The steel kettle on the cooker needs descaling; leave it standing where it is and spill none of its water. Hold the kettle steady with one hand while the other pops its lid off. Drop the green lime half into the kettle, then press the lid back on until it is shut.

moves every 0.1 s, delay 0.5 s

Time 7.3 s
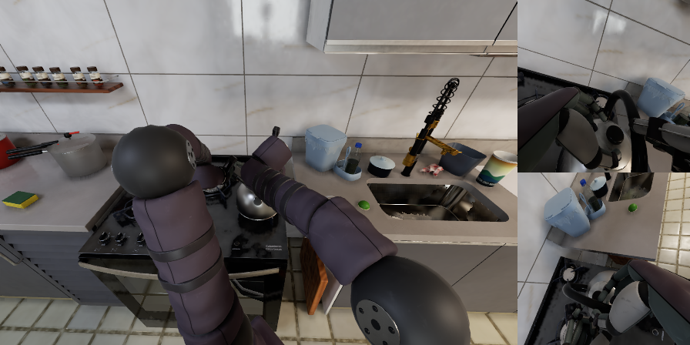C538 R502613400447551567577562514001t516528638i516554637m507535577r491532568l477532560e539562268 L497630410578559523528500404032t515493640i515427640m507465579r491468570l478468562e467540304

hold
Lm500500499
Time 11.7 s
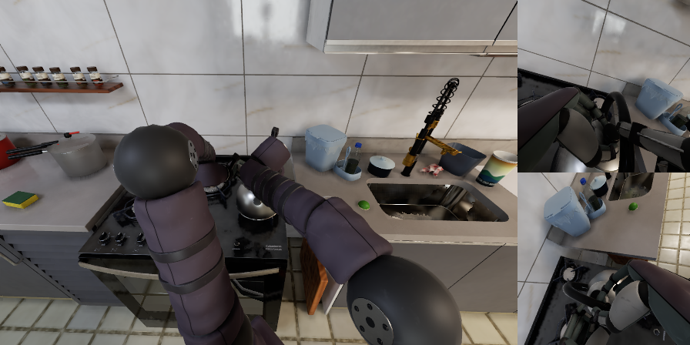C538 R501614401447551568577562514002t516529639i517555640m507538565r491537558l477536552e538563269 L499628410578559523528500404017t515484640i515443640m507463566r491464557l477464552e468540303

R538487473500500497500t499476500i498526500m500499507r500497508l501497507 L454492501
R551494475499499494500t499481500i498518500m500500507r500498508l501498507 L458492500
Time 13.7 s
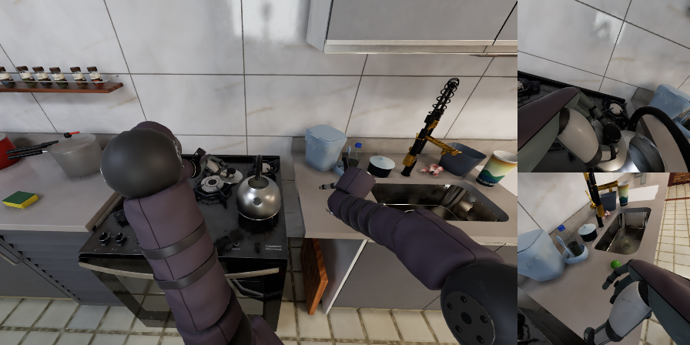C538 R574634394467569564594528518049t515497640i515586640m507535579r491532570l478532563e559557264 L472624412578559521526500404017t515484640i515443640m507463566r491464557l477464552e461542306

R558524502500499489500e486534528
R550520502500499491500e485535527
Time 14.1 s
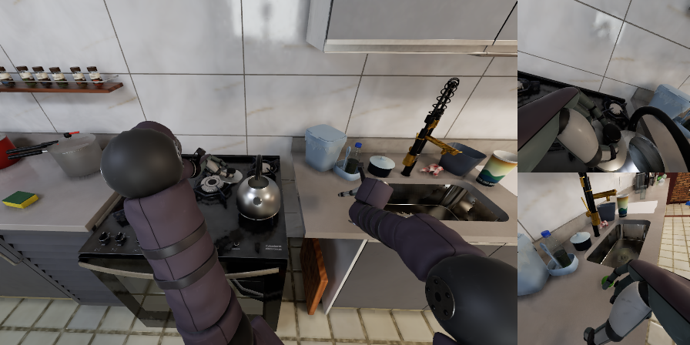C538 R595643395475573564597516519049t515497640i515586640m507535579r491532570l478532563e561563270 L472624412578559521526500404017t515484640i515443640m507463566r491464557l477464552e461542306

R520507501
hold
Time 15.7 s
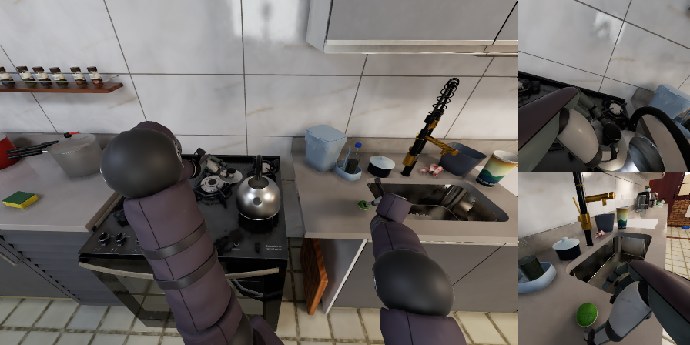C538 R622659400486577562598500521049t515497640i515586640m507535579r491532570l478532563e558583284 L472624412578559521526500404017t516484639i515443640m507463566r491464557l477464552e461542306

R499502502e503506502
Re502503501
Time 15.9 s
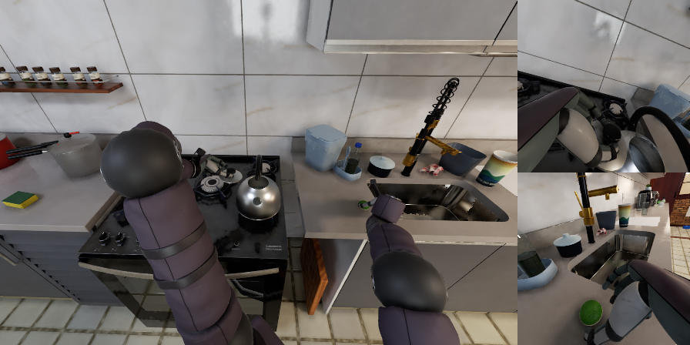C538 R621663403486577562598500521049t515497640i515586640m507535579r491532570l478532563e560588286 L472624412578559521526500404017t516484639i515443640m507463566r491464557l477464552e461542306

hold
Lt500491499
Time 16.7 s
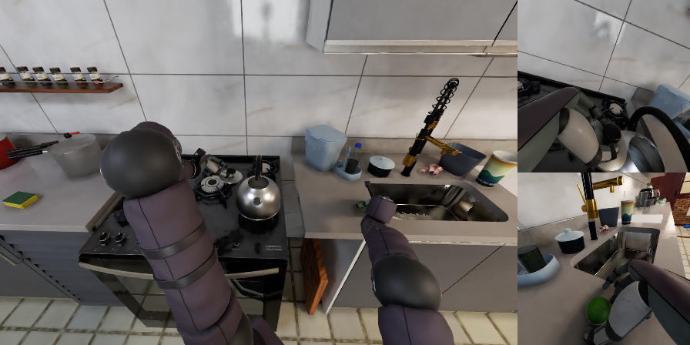C538 R620668408486577563598500521049t515497640i515586640m507535579r491532570l478532563e563593288 L472625412578559521526500404017t516485639i515443640m507463566r491464557l477464552e461542306

Rt499505500i500488500
Rt499505500i500490500
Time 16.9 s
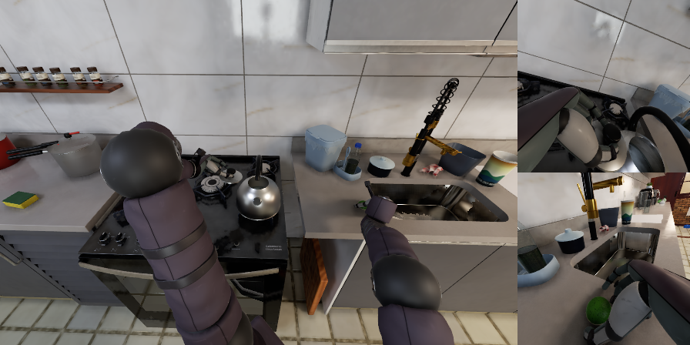C538 R620668408486577563598500521045t516500640i516584640m507535579r491532570l478532563e563593288 L472625412578559521526500404017t516485639i515443640m507463566r491464557l477464552e461542306

Rt499496500i500499500
Rt500501499i500496498m500500499r500500499l500500499
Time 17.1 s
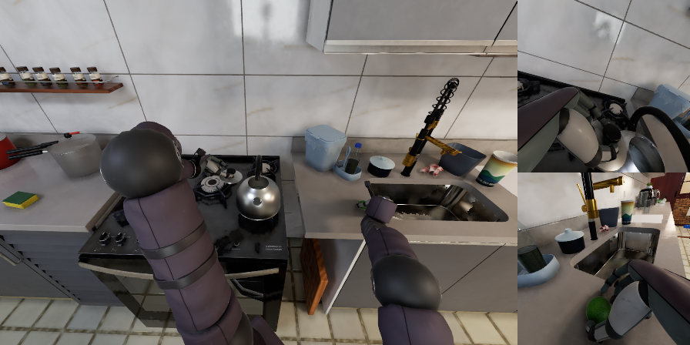C538 R620668408486577563598500521034t516507640i516576640m507535579r491532570l478532563e563593288 L472625412578559521526500404017t516485639i515443640m507463566r491464557l477464552e461542306

R499502498t500506499i500492497m500500496r500500496l500500497
Rt500509499i501489496
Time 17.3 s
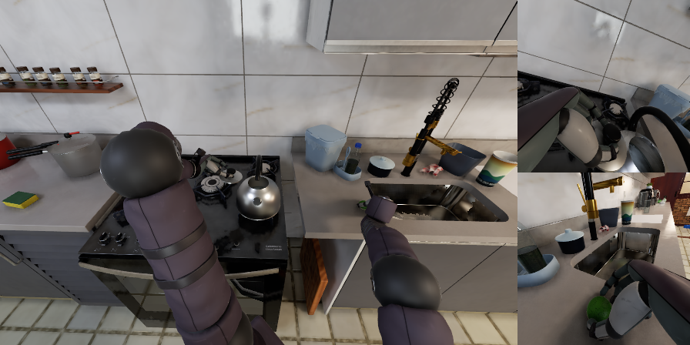C538 R620668408486577563598500521026t516511640i515568641m507535579r491532570l478532563e563593288 L472625412578559521526500404017t516485639i515443640m507463566r491464557l477464552e461542306

Ri501490497m500500496r500500496l500500497
Rt499511499i501488497m500500496r500501496l500501497
R500498497t499511499m500500496l500501497
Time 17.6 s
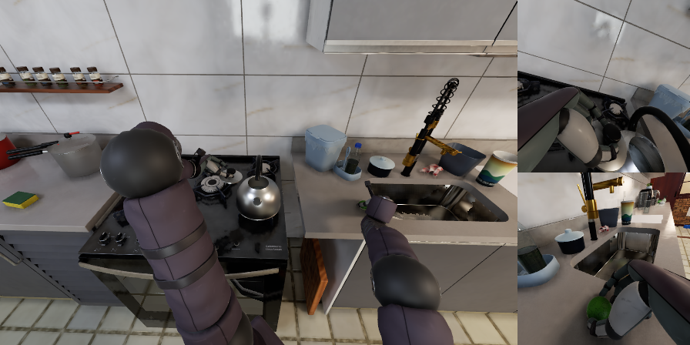C538 R620668408486577563598500521025t515510640i515566641m507535579r491532570l478532563e563593288 L472625412578559521526500404017t516485639i515443640m507463566r491464557l477464552e461542306

R500494497t499512499m500500496r500501497l500501497
R500489496m500500496r500501497l500501497
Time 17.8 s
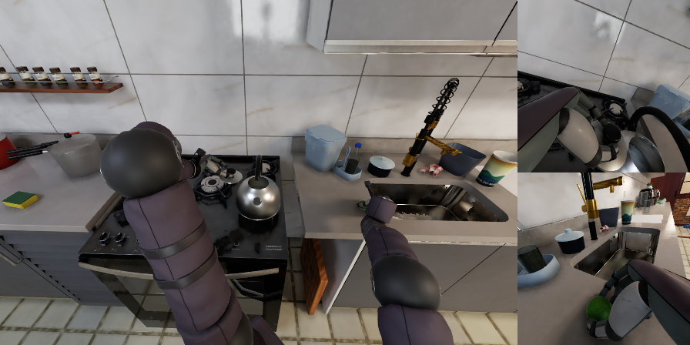C538 R620668408486577563598500521025t516510639i515565640m507535578r491532569l478532561e563594288 L472625412578559521526500404017t516485639i515443640m507463566r491464557l477464552e461542306

R500483495t499510499i501491498m500500496r500501497l500501497e505487494
R500481495t500506500i501494499m500501497r500501497e506486493
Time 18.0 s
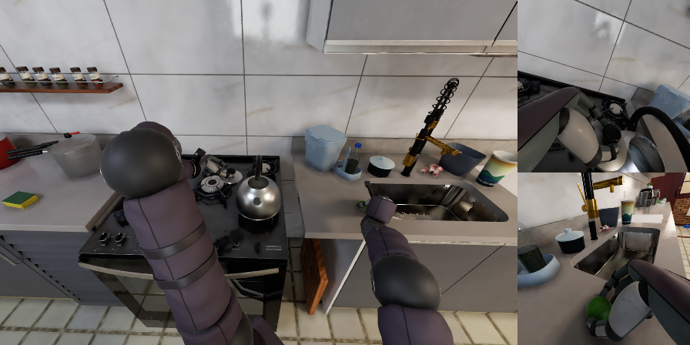C538 R620668408486577563598500521024t516511639i515564639m507535575r491532566l478532559e563594288 L472625412578559521526500404017t516485639i515443640m507463566r491464557l477464552e461542306

R500482495t501504500i501495499r500501498l499501499e506487493
R500487496m500501501r500501500e505491495
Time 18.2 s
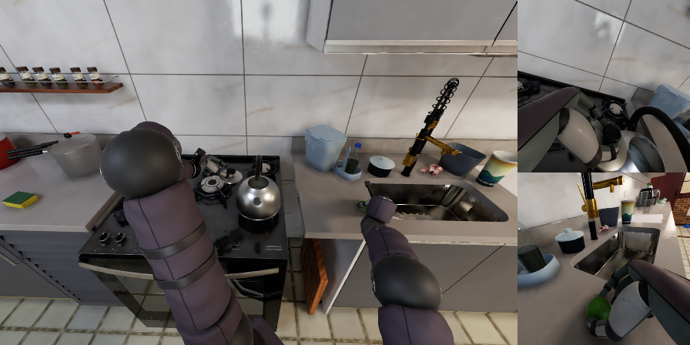C538 R620668408486577563598500521023t516511639i515563640m507536572r491533563l478533557e563593288 L472625412578559521526500404017t516485639i515443640m507463566r491464557l477464552e461542306

Rr500500501l500500501e503495497
R500496498m500500502r500500502
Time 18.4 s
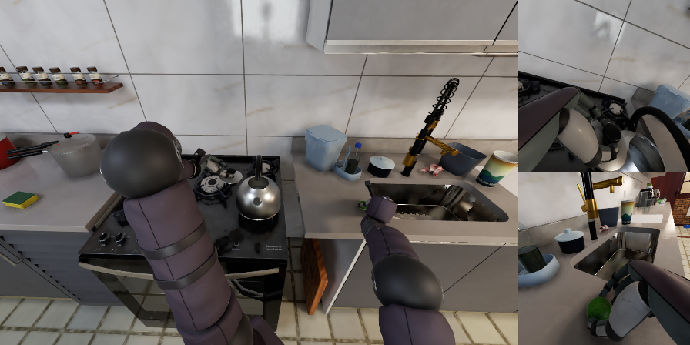C538 R620667407486577563598500521023t515511639i515563640m507536570r491534562l478533555e563593287 L472625412578559521526500404017t516485639i515443640m507463566r491464557l477464552e461542306

hold
hold
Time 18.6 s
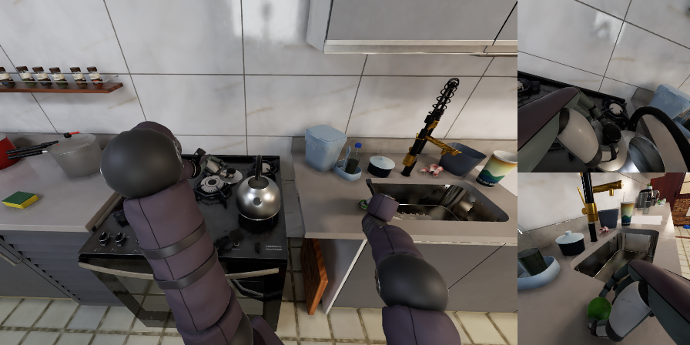C538 R620664407486577563598500521023t515511639i515563640m507536567r491535560l478534554e564590286 L472625412578559521526500404017t516485639i515443640m507463566r491464557l477464552e461542306

hold
R495491498501497500500
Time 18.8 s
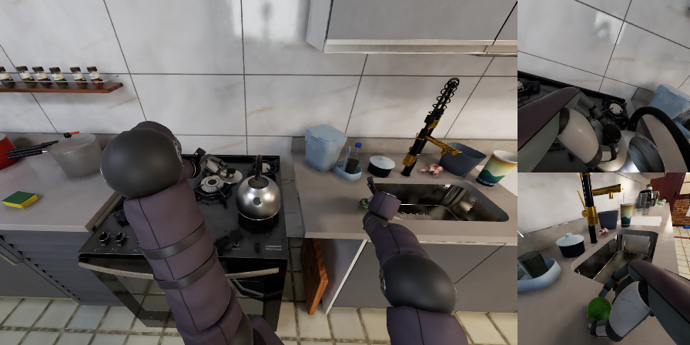C538 R620662406486577563598500521024t515511640i515563641m507537567r491535559l477534553e564588286 L472624412578559521526500404017t516485639i515443640m507463566r491464557l477464552e461542306

R488482498502494501500
R480469498503489502500
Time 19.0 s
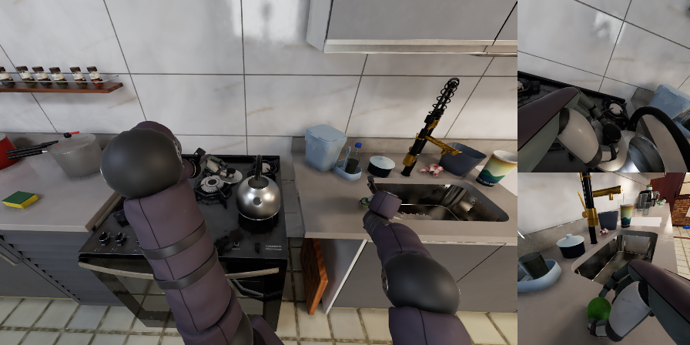C538 R620661406486577563598500521024t515511640i515563641m507537569r491535560l477534554e565588285 L472624412578559521526500404017t516485639i515443640m507463566r491464557l477464552e461542306

R473460498503486502500
R465455498504482503500
R456453497504480503500
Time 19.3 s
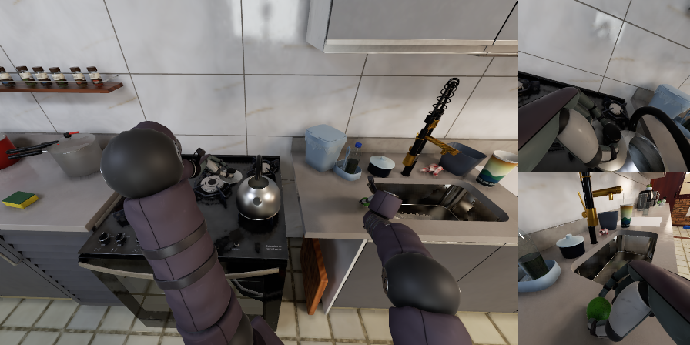C538 R620661406486577563598500521024t515510640i515563641m507537569r491535561l478534554e565588285 L472624412578559521526500404017t516485639i515443640m507463566r491464557l477464552e461542306

R447456497504480504500
R440461497504480504500i500495499
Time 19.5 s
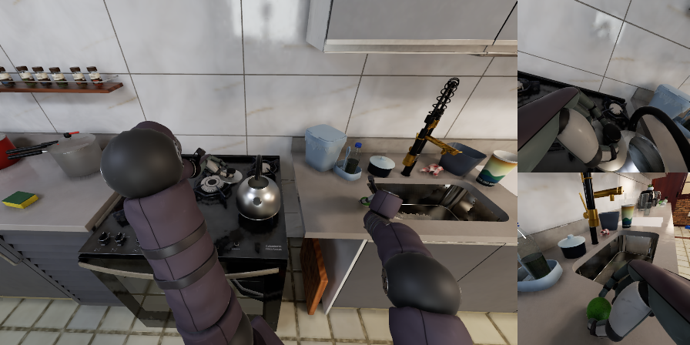C538 R619660406485576563597500523024t515510640i515563641m507537569r491535561l478534554e564586285 L472624412578559521526500404017t516485639i515443640m507463566r491464557l477464552e461542306

R435468498504481503500t501507499i500494498
R432474497504482503500t501506499e492481487
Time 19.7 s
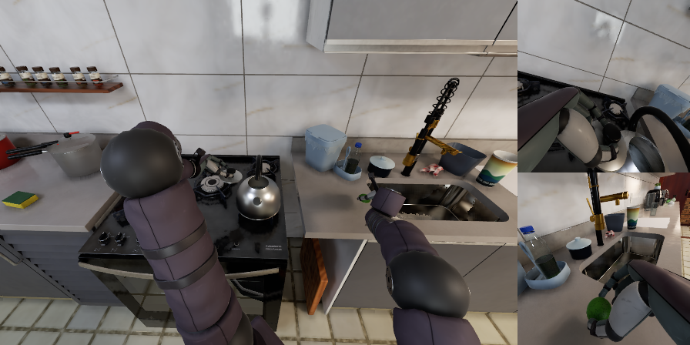C538 R615654406480575563596501529024t515510640i515563641m507537569r491535561l478534554e564582283 L472624412578559521526500404017t516485639i515443640m507463566r491464557l477464552e461542306

R430479497504482503500i500495499e484484491
R429482497503483503500t500505500
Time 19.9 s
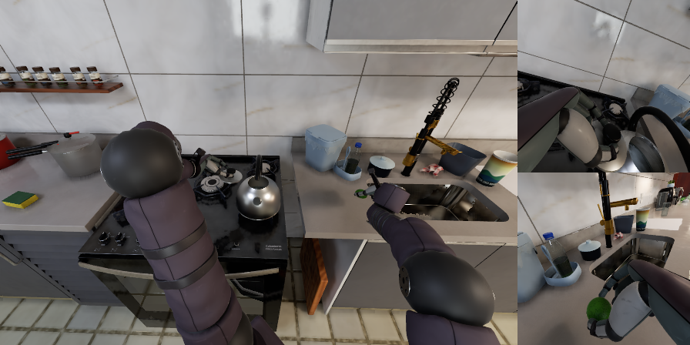C538 R611649406475574562593502536024t515510640i515563641m507537569r491535561l478534554e566577279 L472624412578559521526500404017t516485639i515443640m507463566r491464557l477464552e461542306

R429484497503484503500
R429484497503484503500
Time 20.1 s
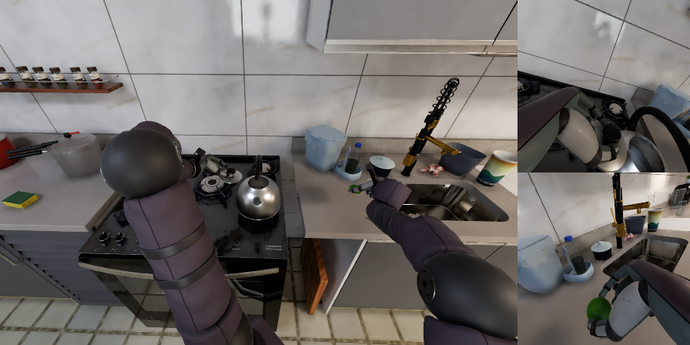C538 R600641406465572560588503548024t515510640i515563641m507537569r491535561l478534554e568572275 L472624412578559521526500404017t516485639i515443640m507463566r491464557l477464552e461542306

R428484498504484503500e486494497
R429485498504484503500e488496498
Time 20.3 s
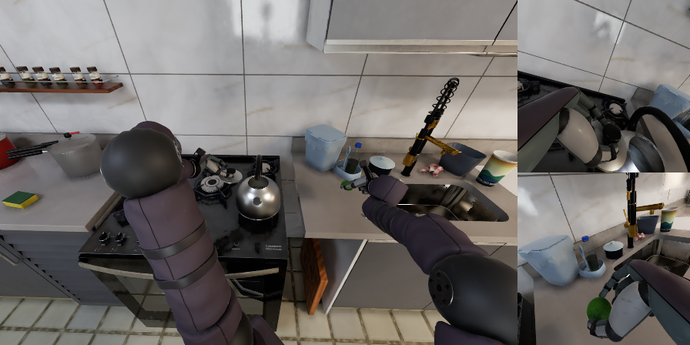C538 R590637406458570558583503556024t516511639i515563640m507537569r491535561l478534554e567568273 L472624412578559521526500404017t516485639i515443640m507463566r491464557l477464552e461542306

R428484498504484503500e489498500
R429484498503484503500e492500501
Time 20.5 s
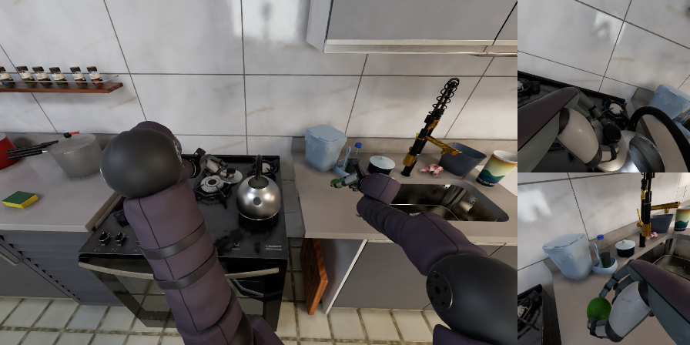C538 R581634406453569556578503562024t516511639i515564641m507537569r491535561l478534554e565566272 L472624412578559521526500404017t516485639i515443640m507463566r491464557l477464552e461542306

R428483498503484503500
R429485498503484503500
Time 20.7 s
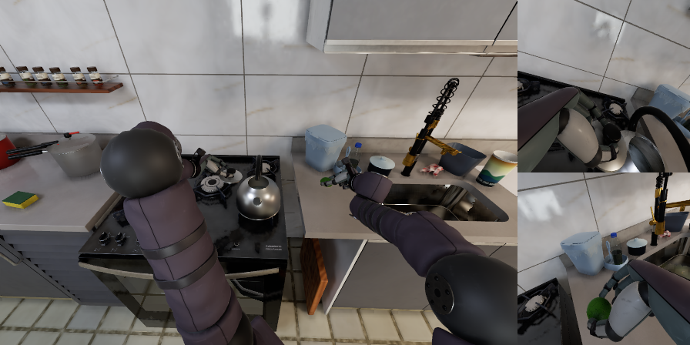C538 R571632406448567553573503568024t516511640i515564641m507537569r491535561l478534554e563564271 L472624412578559521526500404017t516485639i515443640m507463566r491464557l477464552e461542306

R429489500503485503500
R430495502503486503500
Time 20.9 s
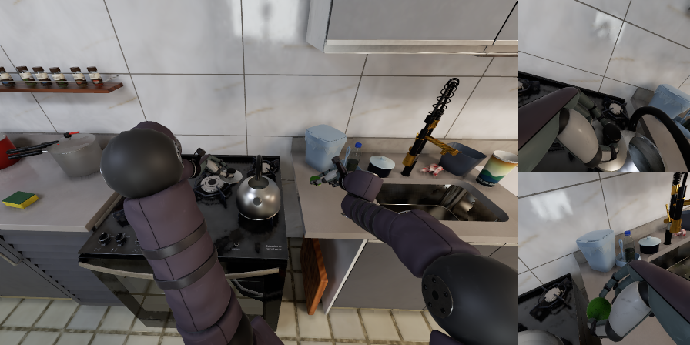C538 R556629406441565549565502576024t516511640i515564641m507537569r491535561l478534554e561563270 L472624412578559521526500404017t516485639i515443640m507463566r491464557l477464552e461542306

R435506506502490502500
R444516509502493501500
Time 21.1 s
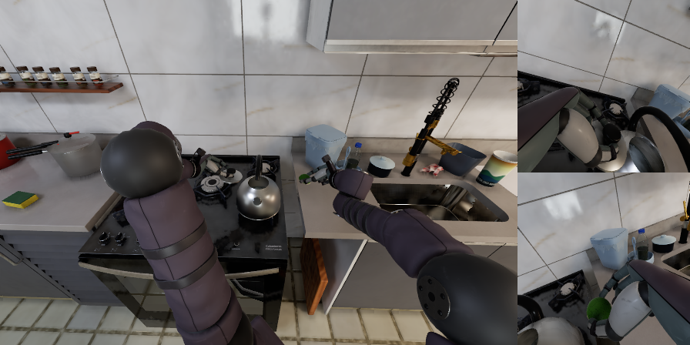C538 R548627406438564546561502580024t516511640i515564641m507537569r491535561l478534554e559563270 L472624412578559521526500404017t516485639i515443640m507463566r491464557l477464552e461542306

R455522510
R466523510
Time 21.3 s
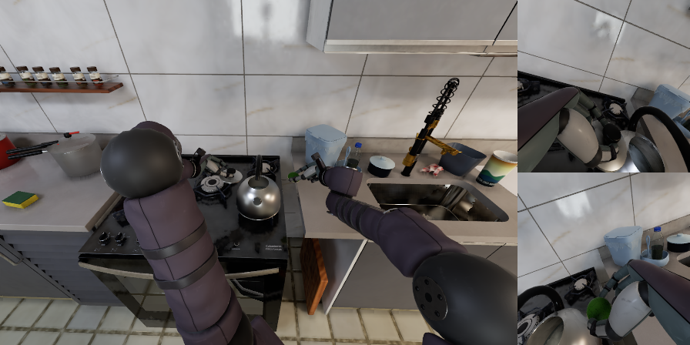C538 R534624405432562540552502585024t516511640i515564641m507537569r491535561l478534554e558563271 L472624412578559521526500404017t516485639i515443640m507463566r491464557l477464552e461542306

R475518508
R483513505
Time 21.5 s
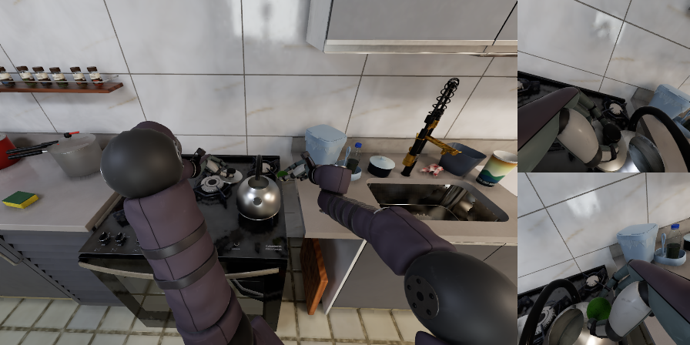C538 R523623406428560536545501589024t516511640i515564641m507537569r491535561l478534554e556565272 L472624412578559521526500404017t516485639i515443640m507463566r491464557l477464552e461542306

R491507503
hold
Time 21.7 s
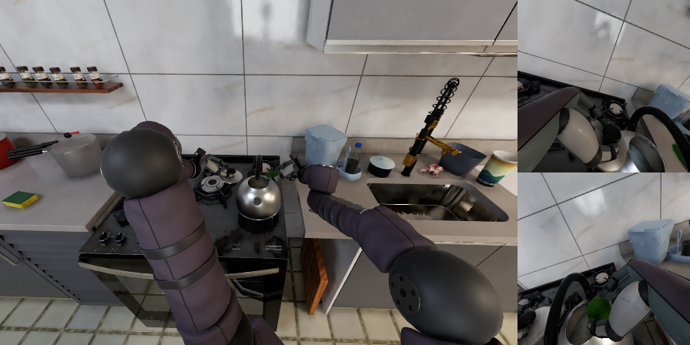C538 R514625407426559533541501591024t516511640i515564641m507537569r491535561l478534554e553568274 L472624412578559521526500404017t516485639i515443640m507463566r491464557l477464552e462542306

hold
hold
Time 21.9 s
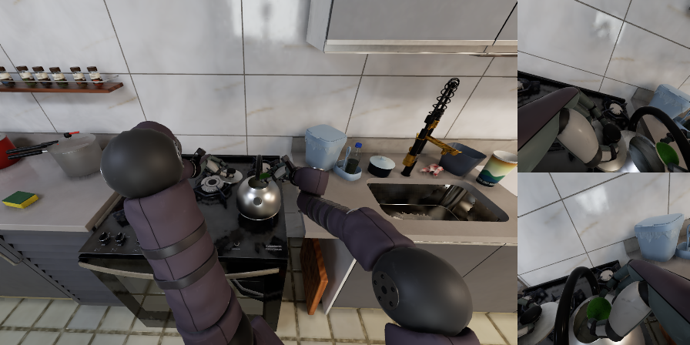C538 R508629409426559532539500592024t516511640i515564641m507537569r491535561l478534554e550571277 L472624412578559521526500404017t516485639i515443640m507463566r491464557l477464552e462542306

R499499498
hold
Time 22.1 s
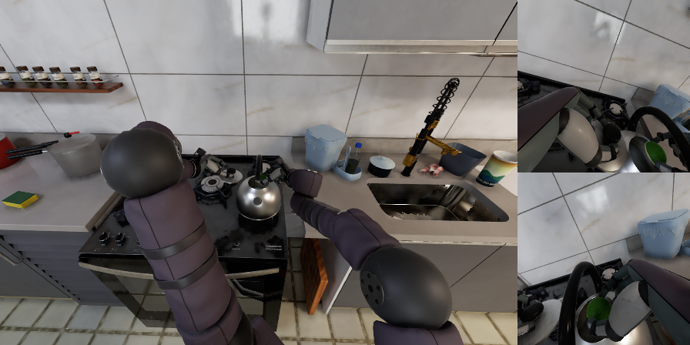C538 R505631410426559532539500592024t516511640i515564641m507537569r491535561l478534554e548573279 L472624412578559521526500404017t516485639i515443640m507463566r491464557l477464552e462542306

hold
Rt500504500i501496499
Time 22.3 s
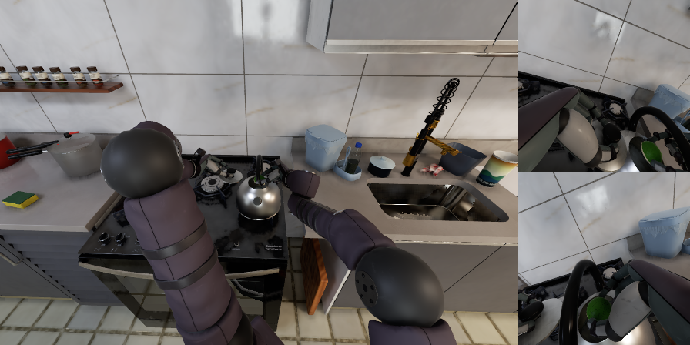C538 R504632410426559532539500592024t516511640i515564641m507537569r491535561l478534554e547574279 L472624412578559521526500404017t516485639i515443640m507463566r491464557l477464552e462542306

Rt500501500i500499500
Rt500499500i500501500
Rt500497500i500503500
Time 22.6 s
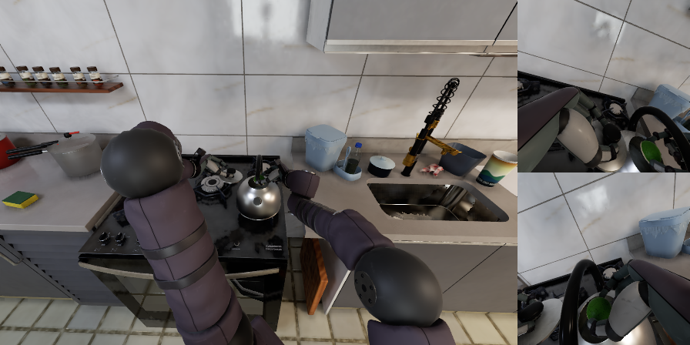C538 R504632411426559532539500592024t516511640i515564641m507537569r491535561l478534554e547574279 L472624412578559521526500404017t516485639i515443640m507463566r491464557l477464552e462542306

Rt500495500i500505500
Rt500493500i500513500m500499505r500498504l500499504
